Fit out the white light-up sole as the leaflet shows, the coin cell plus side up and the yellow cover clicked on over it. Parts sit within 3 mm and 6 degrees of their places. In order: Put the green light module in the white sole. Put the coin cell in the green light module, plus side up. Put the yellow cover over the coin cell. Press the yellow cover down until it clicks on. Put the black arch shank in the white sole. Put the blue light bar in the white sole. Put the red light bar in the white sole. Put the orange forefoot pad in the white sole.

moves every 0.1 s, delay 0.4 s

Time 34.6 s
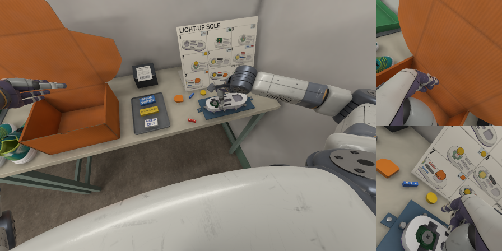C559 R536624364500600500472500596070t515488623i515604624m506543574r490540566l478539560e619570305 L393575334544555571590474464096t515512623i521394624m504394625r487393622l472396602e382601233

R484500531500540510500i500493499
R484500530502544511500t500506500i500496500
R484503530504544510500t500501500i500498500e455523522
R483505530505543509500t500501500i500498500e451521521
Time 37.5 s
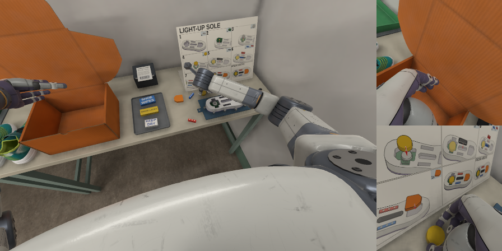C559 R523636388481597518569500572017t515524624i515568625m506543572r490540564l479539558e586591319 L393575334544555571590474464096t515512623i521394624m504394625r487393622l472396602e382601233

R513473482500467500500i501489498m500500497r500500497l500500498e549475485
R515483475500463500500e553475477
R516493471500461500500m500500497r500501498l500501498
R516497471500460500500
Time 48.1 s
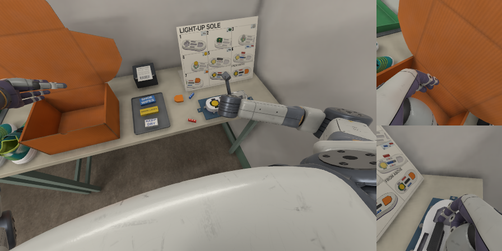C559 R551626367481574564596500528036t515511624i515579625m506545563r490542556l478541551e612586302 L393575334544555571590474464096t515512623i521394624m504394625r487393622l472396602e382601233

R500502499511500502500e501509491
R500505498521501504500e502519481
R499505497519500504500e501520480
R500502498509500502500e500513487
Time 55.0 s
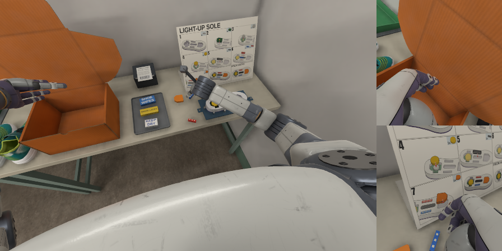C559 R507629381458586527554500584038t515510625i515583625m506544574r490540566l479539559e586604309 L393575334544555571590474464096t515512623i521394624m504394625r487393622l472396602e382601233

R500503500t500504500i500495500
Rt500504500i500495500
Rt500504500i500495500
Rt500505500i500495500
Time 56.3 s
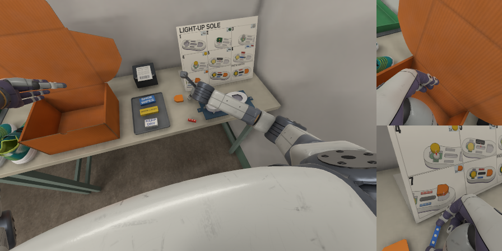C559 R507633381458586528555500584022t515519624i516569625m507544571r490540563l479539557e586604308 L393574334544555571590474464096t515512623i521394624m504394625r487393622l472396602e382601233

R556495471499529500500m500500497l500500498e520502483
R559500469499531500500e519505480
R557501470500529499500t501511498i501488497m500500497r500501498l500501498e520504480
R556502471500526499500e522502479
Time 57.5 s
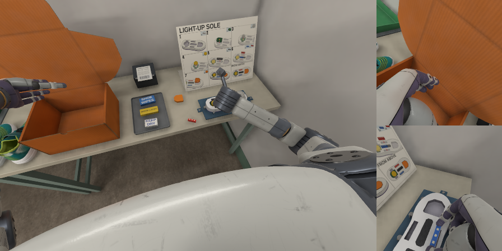C559 R551625360486587548596500528023t515520624i515570625m507545563r490542557l478542552e604604294 L393574334544555571590474464096t515512623i521394624m504394625r487393622l472396602e382601233

R500501500500500499500
R501502501
R501503501
R500503500
R500503500
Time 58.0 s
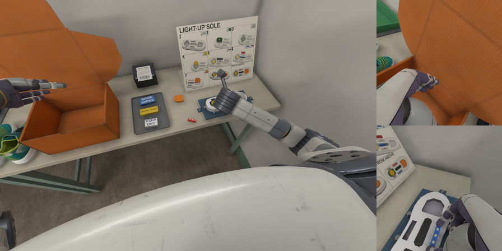C559 R551625360486587548596500528023t515520624i515570625m507545563r490542556l478542551e604604294 L393575334544555571590474464096t515512623i521394624m504394625r487393622l472396602e382601233

R500503500
R500502500
hold
hold
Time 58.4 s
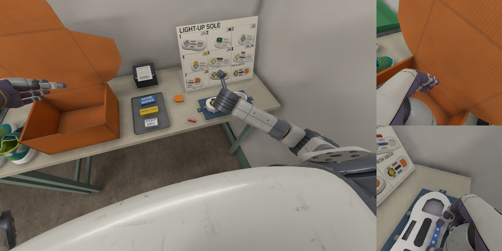C559 R551626360487587548596499528023t515520624i515570625m507545563r490542556l478542551e604604294 L393575334544555571590474464096t515512623i521394624m504394625r487393622l472396602e382601233

Rt501509498i501491498r500501500
R500501500t500503500i500497500r500501500
Rt500499500i500501500r500499500
Rt500497500i500503500r500499500
Rt500495500i500505500
Rt500494500i500509500m500499505r500499504l501499504
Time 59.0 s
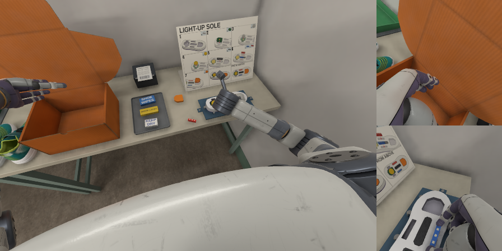C559 R551627360487587548596499528023t515519624i515570625m507545563r490543556l478542551e604604293 L393575334544555571590474464096t515512623i521394624m504394625r487393622l472396602e382601233

Rt500497500i500506500m500499506l500499503
Rm500500506r500499507l501498506
Rt500507500i500494500m500500508r500499507l501498506
R497493499501499500500i500495500l501499505
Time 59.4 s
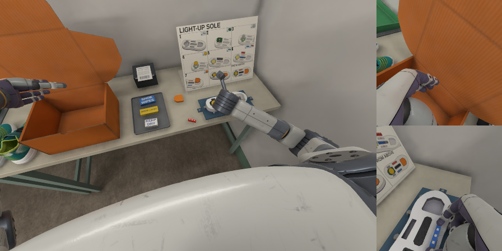C559 R551627360487587548596499528029t515516624i515574625m507545563r490542556l478541551e604604293 L393575334544555571590474464096t515512623i521394624m504394625r487393622l472396602e382601233

R493486496501497500500i500495500
R479484490502490500500t500505500i500495500e498497506
R464489484502481501500t500504500e498498505
R452495479503471502500t500504500e503497500
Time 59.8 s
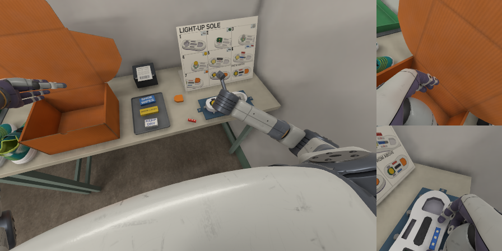C559 R551627360487587548596499528029t515516624i515576626m507544572r490540564l479539558e604604293 L393575334544555571590474464096t515512623i521394624m504394625r487393622l472396602e382601233

R447498476503464503500t500503499i501496499e508495496
R446500475504460504500t500502500i500499500e513491494
R446501476503459504500e514490496
R447505477503462504500e509493498
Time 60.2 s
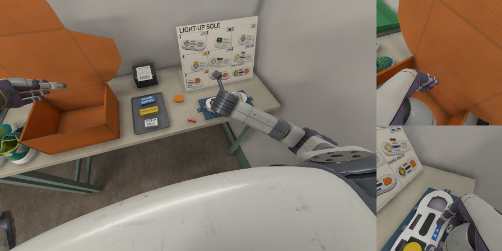C559 R541622356478585547590499543020t515522625i515570626m507544574r490540566l479539559e603603295 L393575334544555571590474464096t515512623i521394624m504394625r487393622l472396602e382601233

R452508480502468504500
R465514486501477503500
R481518493500487502500
R494516497500494501500
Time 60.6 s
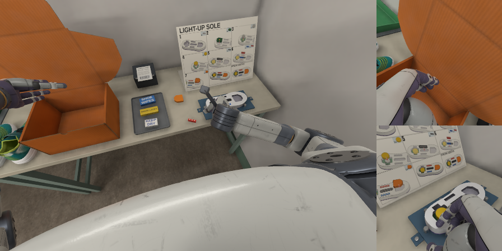C559 R520622346454582533558499582017t515525624i515569626m507544574r490540566l479539559e607601294 L393575334544555571590474464096t515512623i521394624m504394625r487393622l472396602e382601233

hold
hold
hold
R500506501t500505500i500494500
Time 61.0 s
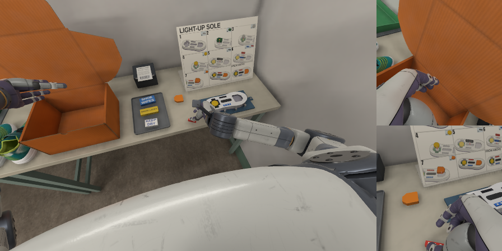C559 R508627341444580520534500594017t515525624i515569626m507544574r490540566l479539559e607602292 L393575334544555571590474464096t515512623i521394624m504394625r487393622l472396602e382601233

R500512501
R500516500t500505500i501494500
R500514500t500505500i501494500
R500511500t500504500i501494500
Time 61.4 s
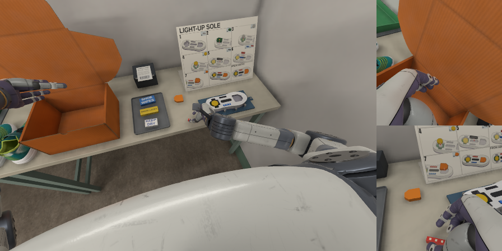C559 R508629341443580520533500594016t515525625i515569626m507544574r490540566l479539559e608602292 L393575334544555571590474464096t515512623i521394624m504394625r487393622l472396602e382601233

R500507500t500505500i501494500
Rt500505500i501494500
Rt499505500i500494500
Rt499505500i500494500
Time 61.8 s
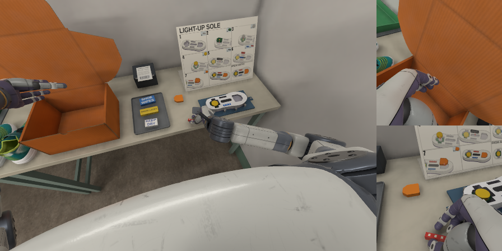C559 R508634341443580520533500594005t515532625i516561626m507544574r490540566l479539559e608603290 L393575334544555571590474464096t515512623i521394624m504394625r487393622l472396602e382601233

Rt500504499i500495498
Rt501508497i502491496m500500497r500501498l500500498
Rt501512495i502489495r500500497
Rt502514495m500500497l501500497
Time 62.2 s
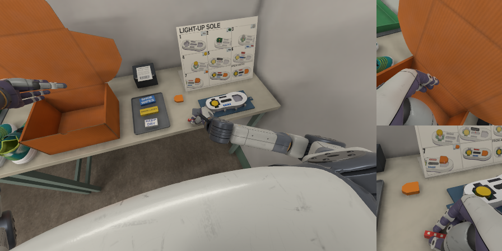C559 R508635341443580520533500594000t515535625i516556627m507544574r490540566l479539559e608603290 L393575334544555571590474464096t515512623i521394624m504394625r487393622l472396602e382601233

R500494500t501515495i502487495m500500497r500500497
R500484500500499500500t501514496m500500497r500500497l501501497
R507473507500496500500e512480511
R520467517500491500500t502513496i503485495m500500497r500500497l500500498e528459512
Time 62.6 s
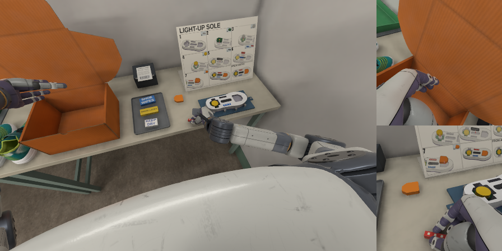C559 R508635341443580520533500594000t515536624i516555626m507544571r490540564l479539557e608603290 L393575334544555571590474464096t515512623i521394624m504394625r487393622l472396602e382601233

R535472530500486500500m500500497l500500498e543439506
R546484538499481500500
R550494541499480500500m500500497r500501497l500501498
R547498540500481501500
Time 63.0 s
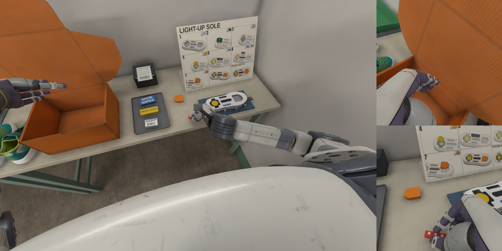C559 R510627343443580517528500596000t515537624i516556626m507544568r490540561l479540554e612596293 L393575334544555571590474464096t515512623i521394624m504394625r487393622l472396602e382601233

R543499537500482501500
R540499535500485501500m500501498r500501499l500501499
R537499532500488500500
R533501528501490500500
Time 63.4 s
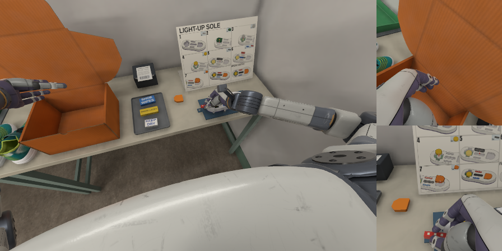C559 R527623357440580502503501600000t515537624i518555626m507544565r490541557l479540552e627572291 L393575334544555571590474464096t515512623i521394624m504394625r487393622l472396602e382601233

R528504524501492500500t503513496r499501499
R522507518501494501500
R512508510
R505506504
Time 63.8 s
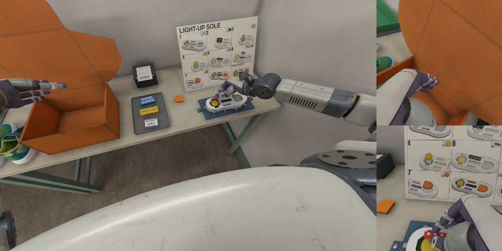C559 R542623369441580491486500599000t515537624i518555626m507545563r490542557l478541551e629564291 L393575334544555571590474464096t515512623i521394624m504394625r487393622l472396602e382601233

R500504500500500499500
hold
hold
hold
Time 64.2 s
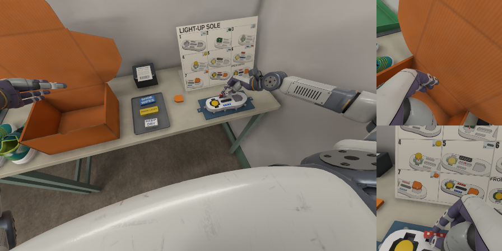C559 R547625374440579489481499598000t515536625i518555626m507545563r489542556l478542551e628565292 L393575334544555571590474464096t515512623i521394624m504394625r487393622l472396602e382601233

R501501499497504499500
R501501499494508498500
R501501499495507499500
R500501500
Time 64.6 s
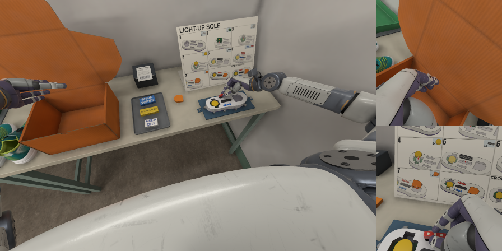C559 R548626374441580489481499598000t515536625i518555626m507545563r489542556l478541551e628565292 L393575334544555571590474464096t515512623i521394624m504394625r487393622l472396602e382601233

R501503500500501500500
R500504500
R500503500
R500502500
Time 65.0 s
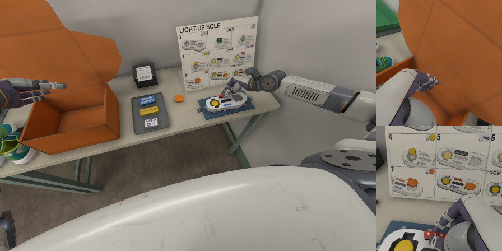C559 R548626374441580489489505599000t515536625i518555626m507545563r489542556l478541551e629564292 L393575334544555571590474464096t515512623i521394624m504394625r487393622l472396602e382601233

hold
R500501500
Rt504513496i501486495r500501500
hold
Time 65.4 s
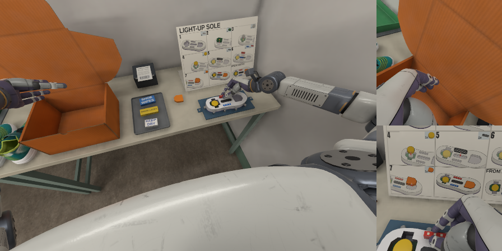C559 R548627374441580490489505599000t515536625i518555626m507545563r489542556l478541551e628565292 L393575334544555571590474464096t515512623i521394624m504394625r487393622l472396602e382601233

hold
R500501500t501507498i500493497
Rt499500500i501500500r500499500
R500501500t500498500i501502500
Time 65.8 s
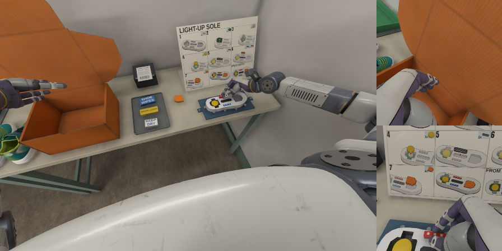C559 R548627374441580490489505599000t516536625i517555626m507545563r490543556l478542551e628565292 L393575334544555571590474464096t515512623i521394624m504394625r487393622l472396602e382601233

Rt500496500i500504500
Rt500491499i499510499m500499503r500499502l500499501
Ri498509499m500499507r500499504l500499504
Rt500496500i498506499m500498507l500499503
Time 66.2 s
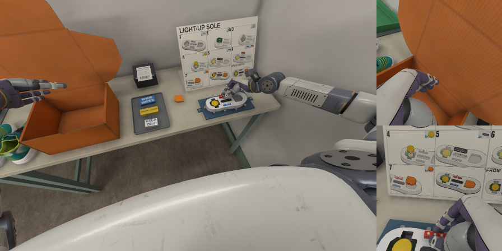C559 R548628374441580490489505599001t515535625i518557627m507545563r490542556l478542551e628565293 L393575334544555571590474464096t515512623i521394624m504394625r487393622l472396602e382601233

R500499500t500498500i499504500m500499507r500499506l501499506
R497493500t500487500i499514500m499500505l501499504
R492486501t500478500i500522500m499500502r500500505l501499504
R477484502500499499500m500500502r500500502
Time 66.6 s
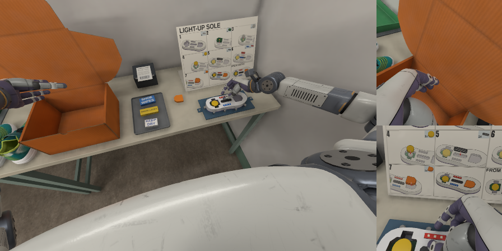C559 R548628374441580490489505599012t515527624i516566625m507544568r490541560l478540554e628565293 L393575334544555571590474464096t515512623i521394624m504394625r487393622l472396602e382601233

R460488502501498498500i500510500r500500502
R446494502501498497500t500496500l500500501
R440498504502498497500m500501501e472524530
R438499504502497497500
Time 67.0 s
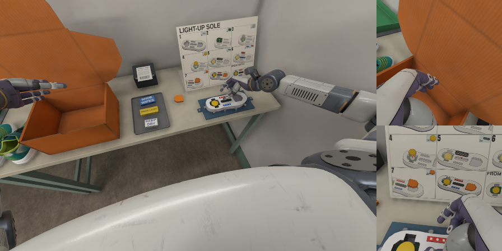C559 R545624375441580490489505599040t515510625i515585626m506543573r490540565l479539559e628565294 L393575334544555571590474464096t515512623i521394624m504394625r487393622l472396602e382601233

R438500503503496496500
R438500503503497496500
R438500503503497496500
R441502503502497497500
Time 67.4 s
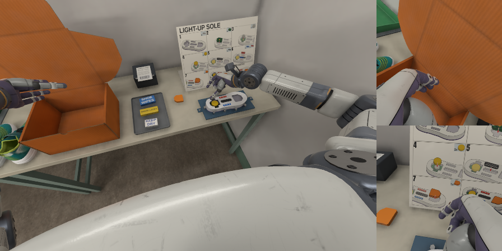C559 R523622375445583489486503599045t515505625i515588626m506544574r490540566l478539560e618574304 L393575334544555571590474464096t515512623i521394624m504394625r487393622l472396602e382601233

R447507503502498498500
R462514502501499499500
R480518501501499499500e482509506
R494514500
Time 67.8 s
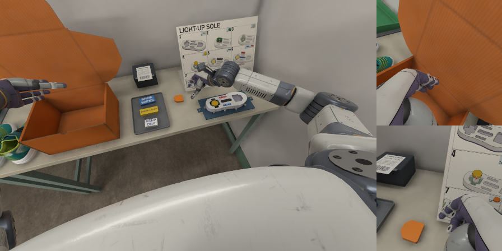C559 R500622377450586490481501598045t515505625i515588626m506544574r490540566l478539560e601583315 L393575334544555571590474464096t515512623i521394624m504394625r487393622l472396602e382601233

R499506500
hold
hold
hold
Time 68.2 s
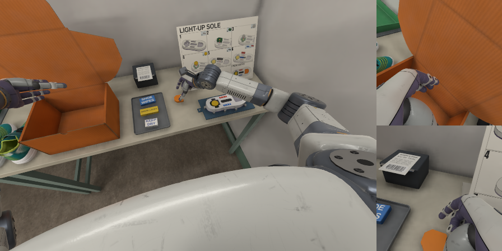C559 R490628377451587490480500598045t515505625i515588626m506544574r490540566l478539560e592587318 L393575334544555571590474464096t515512623i521394624m504394625r487393622l472396602e382601233

R500507500t500504500i500497500
R501513500
R500517500i500497500
R500514501t500503500i500497500
R500511500t500503500i500497500
